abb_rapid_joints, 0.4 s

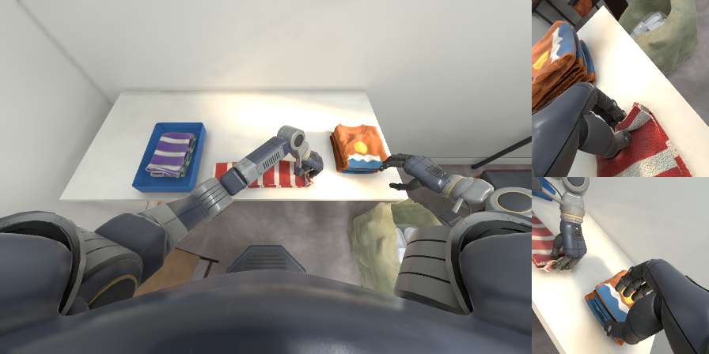R joints -55 -53 90 106 103 -64 -59, 358 -388 176, 32 19 -93, 81 46 38, 45, tips 15 17 124, 21 77 126, 4 76 125, -12 76 122, -28 79 109. L joints -22 44 -34 51 46 -68 -48, 449 -173 18, 0 10 -100, 2 100 10, 5, tips 14 -33 125, 22 -55 126, 3 -53 126, -13 -48 122, -28 -49 109. Torso joints 624. Base. Head 0 62. Camera 96 -2 666, 47 0 -88, 0 -100 0
T_ROB_R: MoveAbsJ [-55.3,-52.9,90.4,105.9,102.7,-64.4,-59.1], vmax, fine, tool0;
T_ROB_R: g_MoveTo 44.6;
T_ROB_R: Set_thumb [14.9,17.0,124.5];
T_ROB_R: Set_index [21.1,76.8,125.7];
T_ROB_R: Set_middle [3.7,76.5,125.4];
T_ROB_R: Set_ring [-12.4,76.3,121.6];
T_ROB_R: Set_little [-27.6,78.9,109.2];
T_ROB_L: MoveAbsJ [-21.6,44.0,-34.1,51.4,45.7,-67.6,-47.9], vmax, fine, tool0;
T_ROB_L: g_MoveTo 5.4;
T_ROB_L: Set_thumb [14.0,-33.2,124.9];
T_ROB_L: Set_index [21.8,-54.6,126.4];
T_ROB_L: Set_middle [3.3,-52.6,125.9];
T_ROB_L: Set_ring [-13.1,-47.6,122.0];
T_ROB_L: Set_little [-27.5,-49.0,109.3];
Set_torso [623.7];
Set_base [0.0,0.0,0.0];
Set_head [-0.1,61.9];

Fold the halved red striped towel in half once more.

T_ROB_R: Set_thumb [14.9,16.7,124.8];
T_ROB_R: Set_index [21.1,76.8,125.9];
T_ROB_R: Set_middle [3.9,75.7,125.1];
T_ROB_R: Set_ring [-12.4,76.5,121.6];
T_ROB_R: Set_little [-27.6,78.1,109.3];
T_ROB_L: MoveAbsJ [-20.9,43.6,-34.1,52.8,45.5,-68.6,-47.7], vmax, fine, tool0;
T_ROB_L: g_MoveTo 0.0;
T_ROB_L: Set_thumb [17.0,-54.1,118.1];
T_ROB_L: Set_index [20.4,-42.0,121.5];
T_ROB_L: Set_middle [3.9,-46.4,122.7];
T_ROB_L: Set_ring [-12.9,-46.5,121.6];
T_ROB_L: Set_little [-27.7,-49.3,109.2];
Set_base [0.0,0.1,0.0];
